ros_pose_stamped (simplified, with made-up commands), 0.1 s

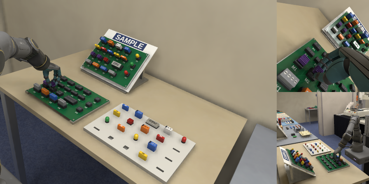R 493 270 39, 2 -1 -100, 100 2 2, 11, tips 13 26 105, 20 50 105, 5 49 106. Base. Camera -52 -471 581, 74 43 -52, 57 -81 14
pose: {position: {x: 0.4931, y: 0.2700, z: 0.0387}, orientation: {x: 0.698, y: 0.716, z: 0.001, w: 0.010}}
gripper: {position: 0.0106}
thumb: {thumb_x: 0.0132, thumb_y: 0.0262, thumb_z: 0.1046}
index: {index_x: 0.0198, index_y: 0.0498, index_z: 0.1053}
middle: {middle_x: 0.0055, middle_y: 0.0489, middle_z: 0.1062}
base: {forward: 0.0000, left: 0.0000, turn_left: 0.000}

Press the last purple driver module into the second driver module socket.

pose: {position: {x: 0.4938, y: 0.2689, z: 0.0351}, orientation: {x: 0.691, y: 0.723, z: -0.011, w: 0.015}}
gripper: {position: 0.0000}
thumb: {thumb_x: 0.0139, thumb_y: 0.0463, thumb_z: 0.0976}
index: {index_x: 0.0180, index_y: 0.0403, index_z: 0.1023}
middle: {middle_x: 0.0046, middle_y: 0.0376, middle_z: 0.1010}
base: {forward: 0.0001, left: 0.0000, turn_left: 0.000}
